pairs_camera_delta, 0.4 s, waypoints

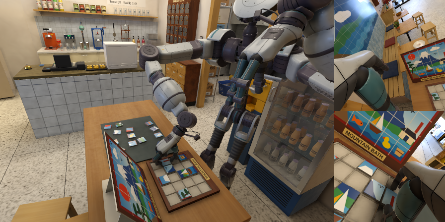R -7 266 889, -5 88 47, -91 16 -38, 26, tips 24 25 134, 25 89 136, 9 55 80. L 212 -45 453, -5 88 47, 75 -28 60, 119, tips 22 14 152, 30 -130 154, 6 -130 154. Base. Camera 666, 5 -88 -47

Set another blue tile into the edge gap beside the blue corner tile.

R: position x=+0 y=-4 z=-2 rotation rx=-0.1 ry=+0.5 rz=+0.2 grip=+3 thumb thumb_x=+0 thumb_y=-1 thumb_z=-1 index index_x=-1 index_y=+4 index_z=+0 middle middle_x=+0 middle_y=+0 middle_z=+9 | L: position x=+0 y=+0 z=+0 rotation rx=+0.1 ry=-0.1 rz=+0.1 | base forward=+0 left=+0 turn_left=+0.0
